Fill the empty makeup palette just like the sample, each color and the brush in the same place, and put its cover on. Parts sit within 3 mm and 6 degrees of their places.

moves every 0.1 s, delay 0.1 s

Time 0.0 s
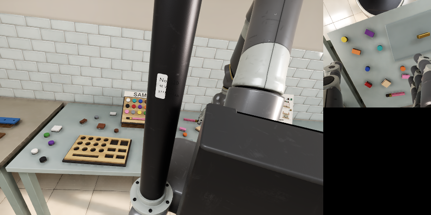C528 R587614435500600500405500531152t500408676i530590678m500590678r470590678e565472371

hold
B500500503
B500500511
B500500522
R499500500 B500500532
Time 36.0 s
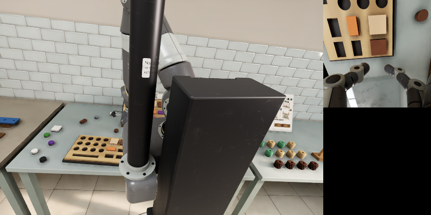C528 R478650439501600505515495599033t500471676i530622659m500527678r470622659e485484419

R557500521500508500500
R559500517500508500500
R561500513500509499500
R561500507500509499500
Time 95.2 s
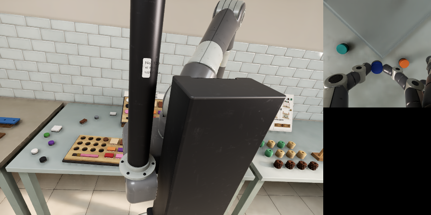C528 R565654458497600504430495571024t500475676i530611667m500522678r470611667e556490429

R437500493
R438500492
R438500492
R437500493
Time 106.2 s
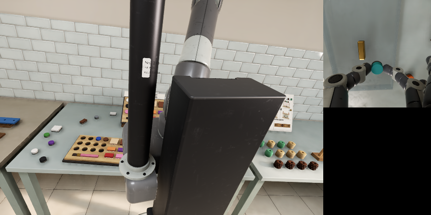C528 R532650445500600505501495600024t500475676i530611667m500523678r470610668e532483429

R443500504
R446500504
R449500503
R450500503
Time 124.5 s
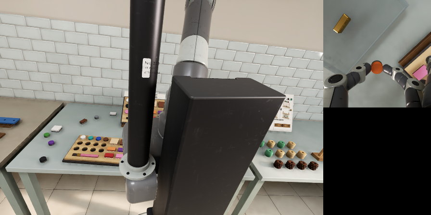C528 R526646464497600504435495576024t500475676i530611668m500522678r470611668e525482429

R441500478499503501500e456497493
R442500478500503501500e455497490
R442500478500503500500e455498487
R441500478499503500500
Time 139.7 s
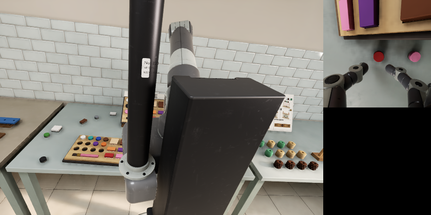C528 R539660511489599504501496600038t500468676i530624657m500529678r470625657e520514453

R496500501
R498500500
hold
hold
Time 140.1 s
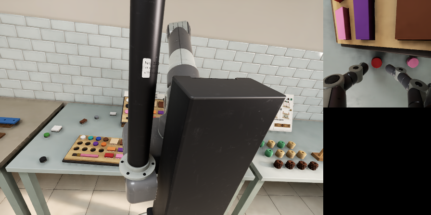C528 R537660512490599505501495600038t500468676i530624657m500529678r470625657e519514453

R497503500
R495507500
R496510500
R498510500t500506500m500495500
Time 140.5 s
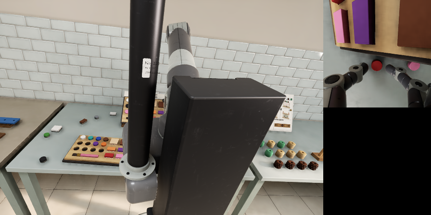C528 R535663512489599505501495600038t500468676i530624657m500529678r470625657e519515453

R500507500
R501504500t500506500m500494500
Rt500506500m500494500
R500501500t500506500m500494500
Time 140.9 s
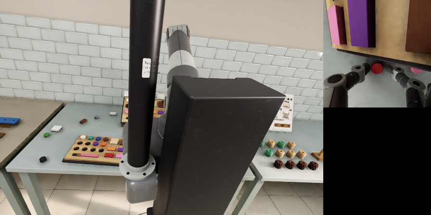C528 R535665512489599505501495600026t500474676i530624657m500523678r470625657e519517454

Rt500502499m500498499
Rt500504498i500497503m500495498r500497503
Ri500493506r500494505
Rm500494498r500493506
R501499500t500504499
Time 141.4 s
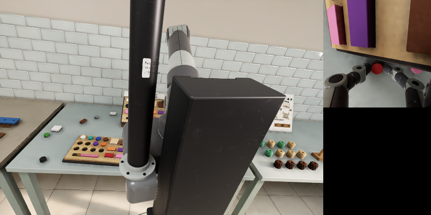C528 R535665512489599505501495600024t500476676i530620661m500523678r470621661e519517454

R506495498i500495503r500495504
R515488495i500495503
R528476491i500495504r500497502e512481492
R536466488e515474487
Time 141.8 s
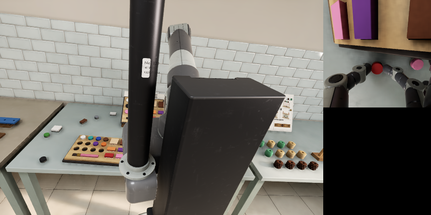C528 R540661510489599505501495600023t500476676i530614665m500523678r470615665e523512452

R530454489i500497502r500498501e511467482
R517446490500499500500i500499501r500497502e502463478
R499443488499498500500e491461473
R482448483499496500500i500499500r500498501e484462470
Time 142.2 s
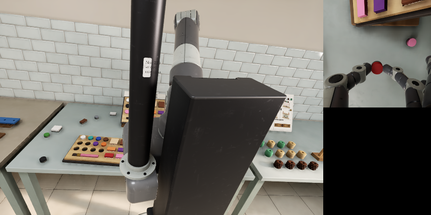C528 R551640506489599506500494600023t500476676i530612667m500523678r470612667e524496442

R466464475499494500500i500501499
R454482467499492500500
R449494463499491500500i500499500
R447499463499491500500
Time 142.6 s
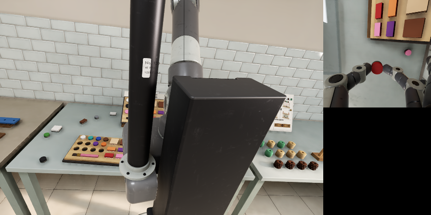C528 R535627494489599505490494599023t500476676i530612667m500523678r470611668e516483429

R447500463499491500500
R447500464499491500500
R447500465499491500500
R447500465499491500500
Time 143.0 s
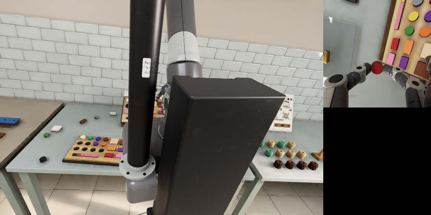C528 R512627478489599503477494597023t500476676i530610668m500523678r470611667e508476419

R446500466499490500500
R446500468499490500500e477494481
R445499470499491501500e476496481
R445500470499491501500e478497482
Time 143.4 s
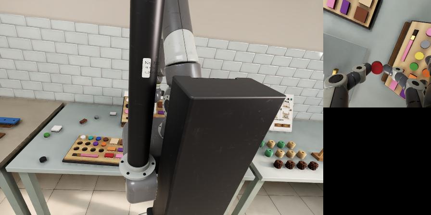C528 R488627463489599501463495593023t500476676i530610668m500523678r470611667e498473411

R444500471500491500500e478498483
R444500472500491500500e477500484
R443499473500491501500
R442499474499491501500
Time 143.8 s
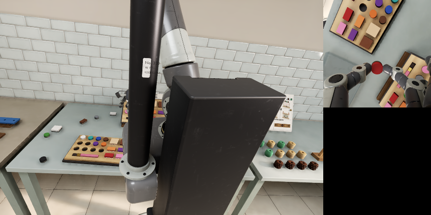C528 R463627451489599499451495587023t500476676i530610668m500523678r470611667e487473403

R442499476500491501500
R442500477500491500500
R442501477500491500500
R442504477500491501500
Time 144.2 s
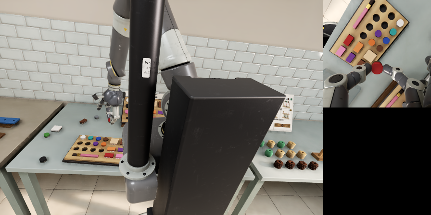C528 R437627441489599498439495579023t500476676i530610668m500523678r470611667e476477397

R448517480500492501500
R457533484500494501500
R472547490500496501500e466534511
R486552495500498501500e471535517
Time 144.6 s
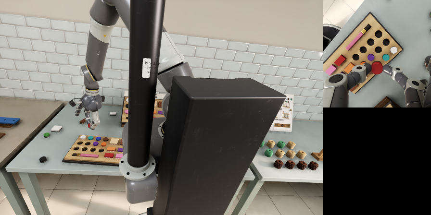C528 R415637432489599496431495572023t500476676i530610668m500523678r470611667e461488398

R496545499
R500533501
R501520501
R501510500
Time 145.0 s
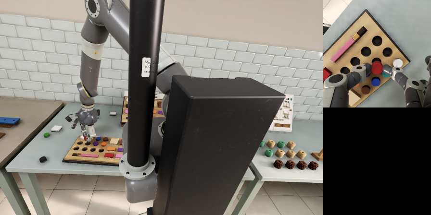C528 R413655432489599496430495572023t500476676i530610668m500523678r470611667e454499404

hold
hold
hold
hold
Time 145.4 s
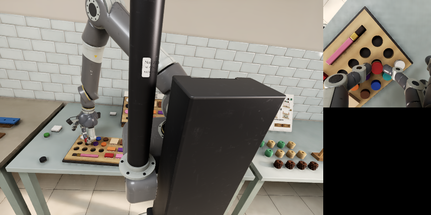C528 R413656432489599496430495572023t500476676i530610668m500523678r470611667e455499405

R501504501
R501507501
R501508500
R500507500
